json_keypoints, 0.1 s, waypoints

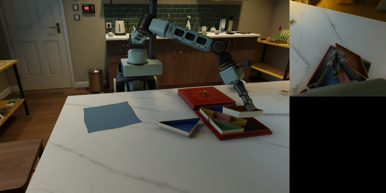R 731 362 117, 52 35 -78, 62 -78 6, 2. Base. Camera 1358 -216 477, -90 18 -40, 20 98 0
{"arm": {"points": [668.7, 319.3, 210.8, 723.8, 370.1, 116.4, 737.3, 353.1, 117.6]}, "base": [0.0, 0.0, 0.000]}

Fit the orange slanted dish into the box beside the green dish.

{"arm": {"points": [674.1, 347.5, 178.4, 725.9, 403.2, 85.0, 739.7, 388.9, 86.3]}, "base": [0.2, -0.6, 0.000]}
